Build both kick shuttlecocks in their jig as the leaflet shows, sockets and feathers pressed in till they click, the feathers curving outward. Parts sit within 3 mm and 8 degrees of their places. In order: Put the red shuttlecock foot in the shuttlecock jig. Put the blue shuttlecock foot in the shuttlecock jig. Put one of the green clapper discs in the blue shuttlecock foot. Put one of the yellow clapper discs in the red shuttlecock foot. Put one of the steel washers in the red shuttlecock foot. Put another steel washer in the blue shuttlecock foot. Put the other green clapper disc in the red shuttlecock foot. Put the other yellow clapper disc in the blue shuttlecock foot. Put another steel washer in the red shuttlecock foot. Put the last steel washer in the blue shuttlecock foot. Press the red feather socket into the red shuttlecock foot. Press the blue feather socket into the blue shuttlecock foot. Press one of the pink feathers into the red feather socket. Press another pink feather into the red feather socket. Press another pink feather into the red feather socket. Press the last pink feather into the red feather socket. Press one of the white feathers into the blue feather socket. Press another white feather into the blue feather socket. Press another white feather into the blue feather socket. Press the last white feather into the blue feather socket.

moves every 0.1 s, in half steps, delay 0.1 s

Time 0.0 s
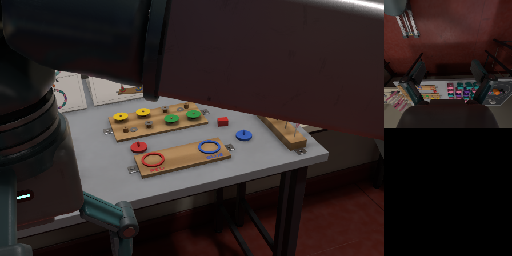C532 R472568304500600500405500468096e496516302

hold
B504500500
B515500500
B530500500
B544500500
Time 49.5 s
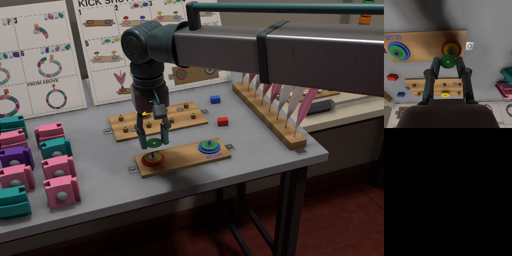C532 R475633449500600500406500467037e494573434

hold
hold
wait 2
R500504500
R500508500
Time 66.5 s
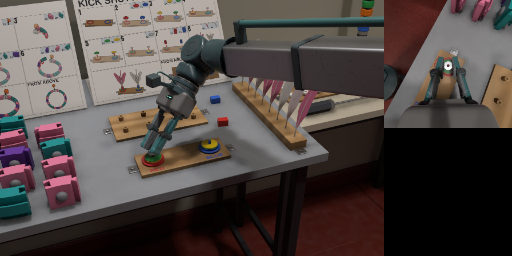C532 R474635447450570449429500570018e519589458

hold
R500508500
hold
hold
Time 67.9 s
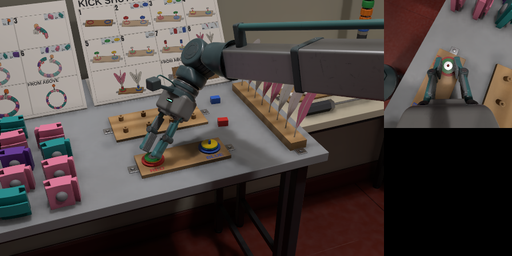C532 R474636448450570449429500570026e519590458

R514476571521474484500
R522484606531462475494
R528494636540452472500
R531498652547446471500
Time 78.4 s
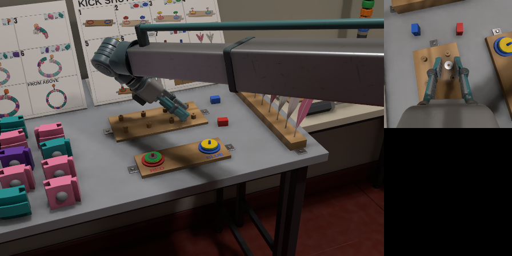C532 R489639493570571510515500401027e468593471

R504514500502500501500
R503514499
hold
R500506500
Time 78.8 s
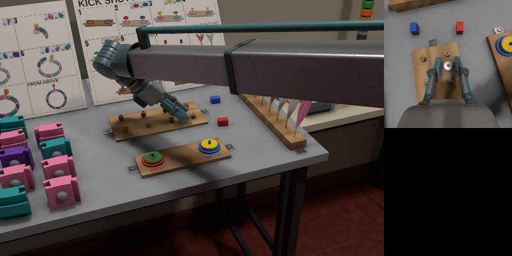C532 R490640492570571511515500401027e469594471

hold
R500504500500500500490
hold
hold
R499504502500500500500
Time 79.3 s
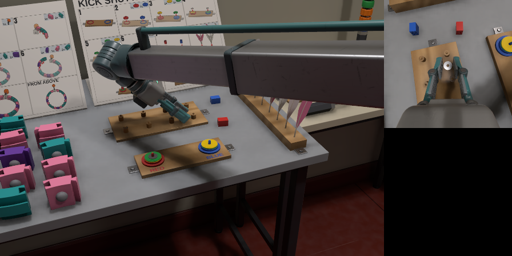C532 R490640492570571511515500401018e469595470

hold
R499504502500500500497
hold
hold
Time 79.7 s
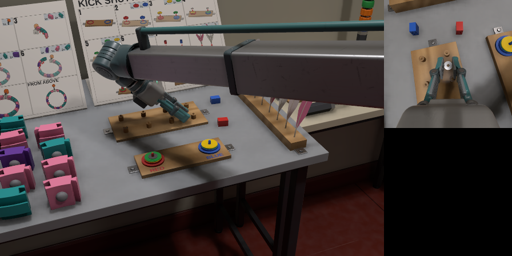C532 R490640492570571511515500401018e469595470

R501498503
R502492501
R505480491
R512468474
R525462445
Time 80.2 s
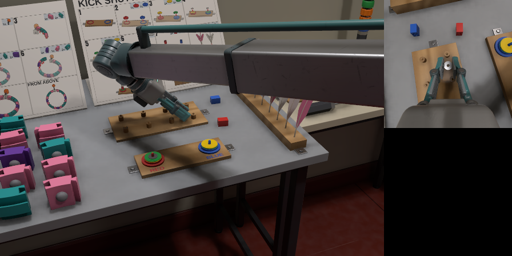C532 R490638491570571511515500401017e469592469

R537464418
R550468393
R558474379
R559482375
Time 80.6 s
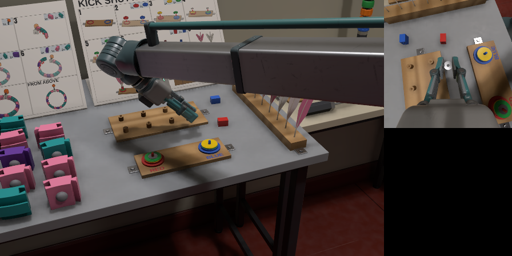C532 R497633477570571511515500401017e477587455

R557492382
R545498408
R530502436
R515504465
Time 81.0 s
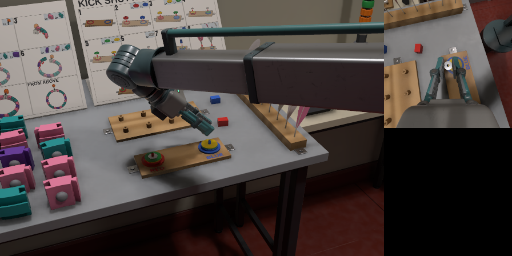C532 R505632460570571511515501401017e485586440

hold
hold
hold
hold
R500502500
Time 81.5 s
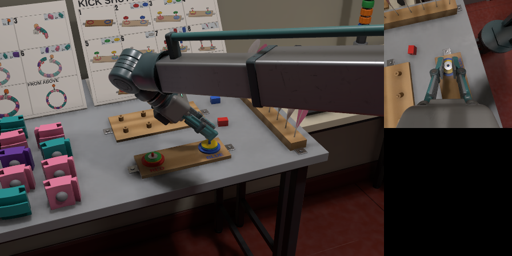C532 R506632458570571511515500401017e486586438

R500508500
R500516500
R500522500
R500524500
R500520500
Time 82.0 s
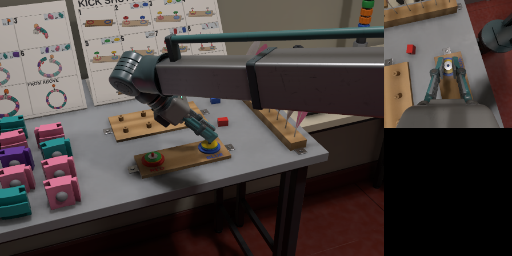C532 R506635458570571511515500401017e486589438

hold
R500506500
hold
hold
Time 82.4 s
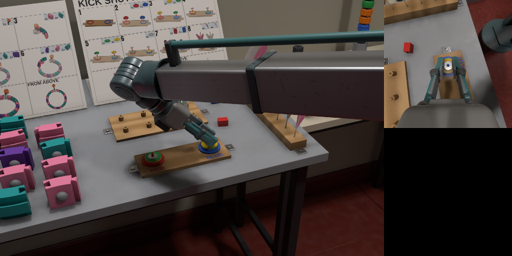C532 R506637458570571511515500401017e486590438

hold
R500500500500500500508
hold
hold
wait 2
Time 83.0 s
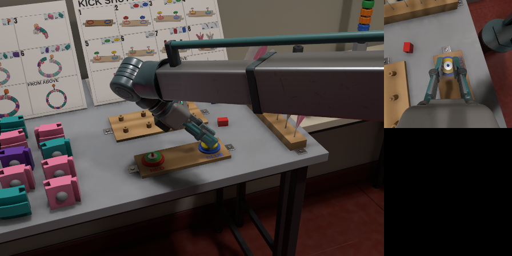C532 R506637458570571511515500401026e486591438

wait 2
R500494500
R501488503499500502503
R505478510499500508500
R508472524497500518500
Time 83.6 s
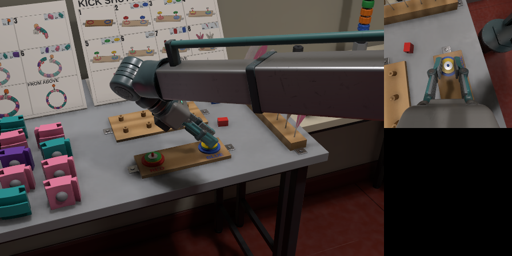C532 R506636459570571511515500401026e486589438

R518476554494502540500
R529486583490502562500
R541500609489504581500
R545508621489504592500
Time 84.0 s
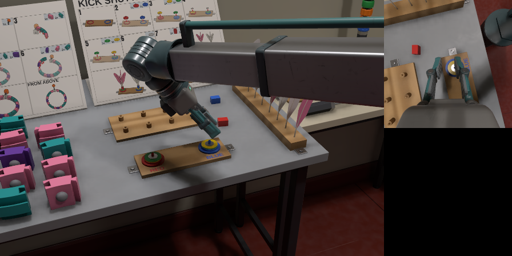C532 R509633467552585507514500401029e501578450

R540518615491504588500
R531522599493504576500
R522526568495502554500
R511524538497502531500
